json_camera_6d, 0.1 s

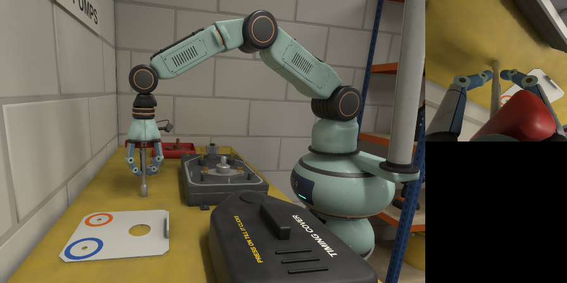R -196 81 683, -5 98 21, 35 21 -91, 17, tips 0 -16 147, 15 9 147, -15 8 147. Base. Camera 1161, 5 -98 -21
{"arm": {"position": [-0.196, 0.081, 0.683], "rotation": [0.935, -0.026, 0.355, 0.352, 0.213, -0.912], "gripper": 0.017, "thumb": [0.000, -0.016, 0.147], "index": [0.015, 0.009, 0.147], "middle": [-0.015, 0.008, 0.147]}, "base": [0.000, 0.000, 0.000]}

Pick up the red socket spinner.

{"arm": {"position": [-0.196, 0.082, 0.684], "rotation": [0.935, -0.026, 0.355, 0.352, 0.212, -0.912], "gripper": 0.007, "thumb": [0.000, -0.011, 0.147], "index": [0.010, 0.006, 0.147], "middle": [-0.010, 0.005, 0.147]}, "base": [0.000, 0.000, 0.000]}
